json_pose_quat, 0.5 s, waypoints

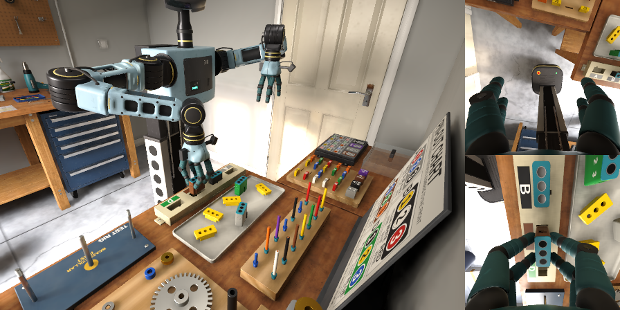R 345 -352 71, 0 -1 -100, 98 -18 0, 16, tips 19 -16 130, 19 17 131, -19 17 131, -19 -16 131. L 408 68 261, 0 0 -100, 0 -100 0, 112, tips 19 66 131, 19 -66 131, -19 -66 131, -19 66 131. Base. Camera 738 -850 482, -42 78 -46, 88 48 2
{"right": {"position": [0.345, -0.352, 0.071], "rotation": [0.003, 0.769, 0.639, -0.003], "gripper": 0.016, "thumb": [0.019, -0.016, 0.130], "index": [0.019, 0.017, 0.131], "middle": [-0.019, 0.017, 0.131], "ring": [-0.019, -0.016, 0.131]}, "left": {"position": [0.408, 0.068, 0.261], "rotation": [0.001, -1.000, 0.000, 0.001], "gripper": 0.112, "thumb": [0.019, 0.066, 0.131], "index": [0.019, -0.066, 0.131], "middle": [-0.019, -0.066, 0.131], "ring": [-0.019, 0.066, 0.131]}, "base": [0.000, 0.000, 0.000]}

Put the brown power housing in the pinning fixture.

{"right": {"position": [0.344, -0.352, 0.057], "rotation": [0.007, 0.773, 0.635, -0.002], "gripper": 0.002, "thumb": [0.019, -0.005, 0.126], "index": [0.019, -0.003, 0.122], "middle": [-0.019, -0.001, 0.124], "ring": [-0.019, 0.003, 0.123]}}
